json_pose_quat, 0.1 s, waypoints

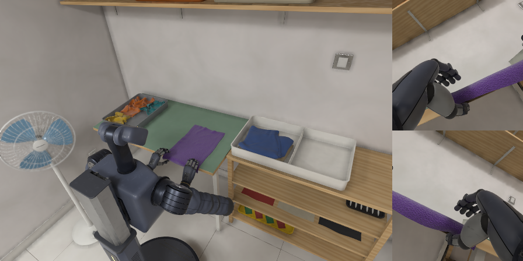R 502 29 764, 91 24 -34, 35 0 94, 52, tips 15 14 124, 21 80 126, 4 80 125, -12 81 122, -28 83 109. L 501 218 763, 91 -24 -34, -35 0 -94, 52, tips 15 -13 124, 21 -80 126, 4 -80 125, -13 -81 122, -27 -83 109. Base. Camera -373 -684 1880, 64 47 -60, 53 -84 -9
{"right": {"position": [0.502, 0.029, 0.764], "rotation": [0.330, 0.528, 0.626, 0.470], "gripper": 0.052, "thumb": [0.015, 0.014, 0.124], "index": [0.021, 0.080, 0.126], "middle": [0.004, 0.080, 0.125], "ring": [-0.012, 0.081, 0.122], "little": [-0.028, 0.083, 0.109]}, "left": {"position": [0.501, 0.218, 0.763], "rotation": [0.331, -0.529, 0.624, -0.471], "gripper": 0.052, "thumb": [0.015, -0.013, 0.124], "index": [0.021, -0.080, 0.126], "middle": [0.004, -0.080, 0.125], "ring": [-0.013, -0.081, 0.122], "little": [-0.027, -0.083, 0.109]}, "base": [0.000, 0.000, 0.000]}

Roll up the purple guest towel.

{"right": {"position": [0.501, 0.027, 0.764], "rotation": [0.329, 0.525, 0.628, 0.471], "gripper": 0.046, "thumb": [0.015, 0.019, 0.124], "index": [0.021, 0.075, 0.126], "middle": [0.004, 0.076, 0.125], "ring": [-0.012, 0.077, 0.122], "little": [-0.028, 0.079, 0.109]}, "left": {"position": [0.499, 0.217, 0.763], "rotation": [0.329, -0.529, 0.625, -0.470], "gripper": 0.047, "thumb": [0.015, -0.017, 0.124], "index": [0.021, -0.076, 0.126], "middle": [0.004, -0.075, 0.125], "ring": [-0.013, -0.077, 0.122], "little": [-0.027, -0.079, 0.109]}, "base": [-0.001, 0.000, 0.000]}
